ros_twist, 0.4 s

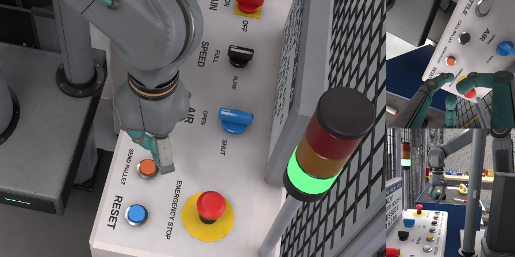R 138 332 1050, 0 -1 -100, 0 100 -1, 10, tips 0 0 147, 16 10 108, -17 10 108. Camera 534 404 1781, -51 -2 -86, -18 98 8

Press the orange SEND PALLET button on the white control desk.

twist: {linear: {x: -0.002, y: -0.004, z: -0.120}, angular: {x: 0.00, y: 0.00, z: 0.00}}
gripper: {position: 0.010}
thumb: {thumb_x: 0.000, thumb_y: 0.000, thumb_z: 0.000}
index: {index_x: 0.000, index_y: 0.000, index_z: 0.000}
middle: {middle_x: 0.000, middle_y: 0.000, middle_z: 0.000}
